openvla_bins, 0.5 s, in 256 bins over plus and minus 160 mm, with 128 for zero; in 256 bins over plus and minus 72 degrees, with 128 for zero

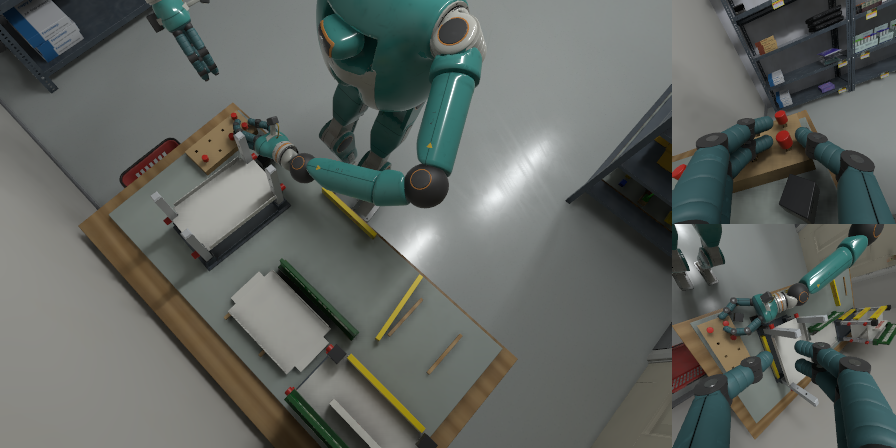R -268 -322 937, 39 69 60, 36 49 -80, 23, tips 0 -21 145, 12 20 147, -12 20 147. L -237 -260 1189, -69 -55 48, 71 -41 57, 23, tips 0 21 145, 12 -20 146, -12 -19 146. Base. Camera 1092, 1 -34 -94

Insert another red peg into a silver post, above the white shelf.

128 128 128 128 128 128 47 128 128 128 128 128 128 128 128 128 128 128 128 128 128 128 18 128 121 128 128 134 128 128 134 128 128 128 128
